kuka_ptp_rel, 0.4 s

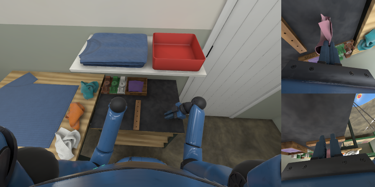R joints 12 2 110 41 -115 -85, 430 -157 90, 0 60 -80, -100 0 0, 15. L joints -19 -3 130 -21 -107 -13, 448 171 141, 40 23 -89, 29 89 36, 4. Torso joints 619. Head 3 54. Camera 103 4 794, 58 3 -81, 5 -100 0

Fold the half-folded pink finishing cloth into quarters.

L: PTP_REL {A1 -0.67, A2 -0.34, A3 1.31, A4 0.05, A5 3.64, A6 -8.94}
L: GRIP(0.0)
